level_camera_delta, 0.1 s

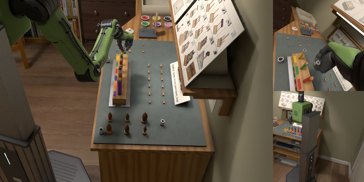R -28 958 1300, 3 100 3, 71 -4 70, 9, tips 16 34 124, 24 58 125, 6 57 125, -10 42 56. Base. Camera 1972, 3 70 71, 100 -4 0

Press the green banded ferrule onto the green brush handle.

R484506520500495502491t500507498i499497499m500496498r500500500 B500500500
